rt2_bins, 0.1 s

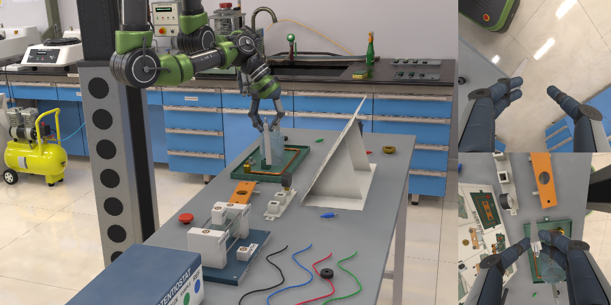R 348 -20 187, 1 0 -100, -98 22 -1, 9, tips 0 -13 145, 12 14 147, -12 12 146. L 181 619 150, 0 0 -100, -47 88 0, 38, tips 0 29 145, 12 -27 146, -12 -27 147. Base. Camera 541 -1614 651, -18 93 -32, 98 17 -5

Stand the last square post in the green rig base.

0 125 147 128 128 128 128 255 128 128 128 128 128 128 128 128 128 128 128 128 128 128 128 178 128 128 128 128 128 128 128 128 128 128 128 128
